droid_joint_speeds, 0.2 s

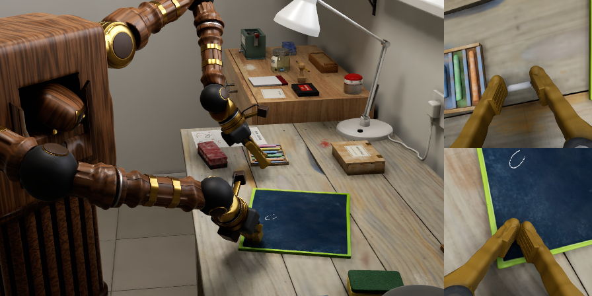R joints 74 -8 77 54 117 38 -52, 470 221 21, -7 68 -73, 100 10 0, 0. L joints 7 108 123 135 17 54 123, 281 518 47, 41 41 -82, 71 -70 0, 31. Torso joints 349. Camera 1143 -709 682, -58 72 -37, 78 63 -2

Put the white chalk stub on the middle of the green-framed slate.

[0.00, 0.00, 0.00, 0.00, 0.00, 0.00, 0.00, 1.00, 0.00, 0.00, 0.00, 0.00, 0.00, 0.00, 0.00, 0.72, 0.000]
